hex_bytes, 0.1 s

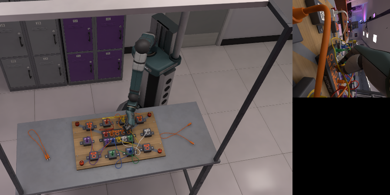R 26 1784 1172, -52 78 -36, 39 -16 -91, 0, tips 11 39 125, 15 59 127, 7 45 63. Base. Camera 1846, 8 77 63, 100 -10 0

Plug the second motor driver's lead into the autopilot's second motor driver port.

8007FC800800800800FFF800800800800800800800800800800800800
